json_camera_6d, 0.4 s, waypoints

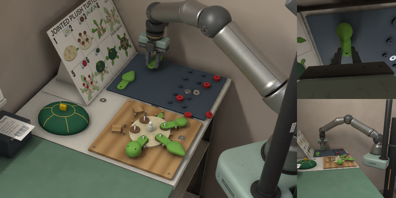R 16 -141 1950, -6 79 61, 92 29 -27, 27. Base. Camera 1104, 6 -79 -61
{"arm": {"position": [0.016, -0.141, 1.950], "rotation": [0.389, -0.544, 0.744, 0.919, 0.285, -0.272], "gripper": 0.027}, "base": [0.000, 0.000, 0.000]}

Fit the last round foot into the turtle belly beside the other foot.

{"arm": {"position": [0.010, -0.121, 1.869], "rotation": [0.195, -0.590, 0.784, 0.979, 0.165, -0.119], "gripper": 0.000}, "base": [0.000, 0.000, 0.000]}
